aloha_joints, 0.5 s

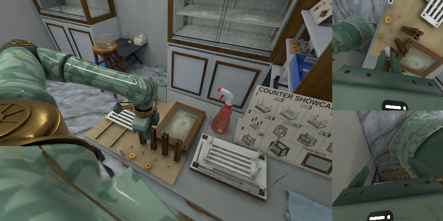R joints -38 9 -10 75 10 -39 5, -9 -254 641, 1 0 -100, -32 95 -1, 110. L joints 86 83 -105 135 100 -90 20, 283 340 1056, 0 0 -100, 87 49 0, 15. Torso joints 478. Base. Camera 86 57 1518, 51 49 -71, 69 -72 0
[1.495, 1.450, -1.833, 2.358, 1.753, -1.572, 0.349, 0.14, -0.665, 0.153, -0.176, 1.309, 0.168, -0.676, 0.084, 1.00, 0.478, 0.000, 0.000, 0.000]

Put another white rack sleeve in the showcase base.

[1.689, 1.215, -1.798, 2.151, 2.036, -1.716, 0.357, 0.09, -0.665, 0.154, -0.176, 1.308, 0.169, -0.676, 0.084, 1.00, 0.478, 0.000, 0.000, 0.001]
